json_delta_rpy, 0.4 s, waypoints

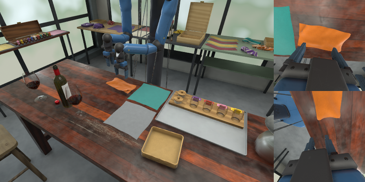R 368 -168 132, 0 0 -100, 100 0 0, 38. L 428 14 108, 0 1 -100, 0 -100 -1, 90. Base. Camera 1207 756 724, -64 -49 -59, -60 80 -1

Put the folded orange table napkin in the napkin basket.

{"right": {"position": {"x": -0.2, "y": 0.1, "z": 0.1}}, "left": {"position": {"x": -3.3, "y": -14.8, "z": -93.4}, "rotation": {"roll": 0.0, "pitch": -0.1, "yaw": -0.2}}}
